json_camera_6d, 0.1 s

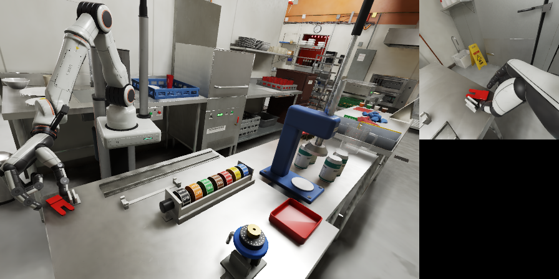R -445 159 556, 53 85 2, -48 32 -82, 25, tips 23 34 177, 22 99 178, 9 62 105, -14 57 94, -31 55 85. Camera 448, 13 -90 -41
{"arm": {"position": [-0.445, 0.159, 0.556], "rotation": [0.701, -0.424, -0.573, -0.478, 0.316, -0.820], "gripper": 0.025, "thumb": [0.023, 0.034, 0.177], "index": [0.022, 0.099, 0.178], "middle": [0.009, 0.062, 0.105], "ring": [-0.014, 0.057, 0.094], "little": [-0.031, 0.055, 0.085]}}

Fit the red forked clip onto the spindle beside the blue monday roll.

{"arm": {"position": [-0.445, 0.159, 0.556], "rotation": [0.702, -0.423, -0.573, -0.479, 0.315, -0.819], "gripper": 0.020, "thumb": [0.022, 0.040, 0.177], "index": [0.022, 0.093, 0.178], "middle": [0.009, 0.062, 0.105], "ring": [-0.014, 0.057, 0.094], "little": [-0.030, 0.055, 0.085]}}
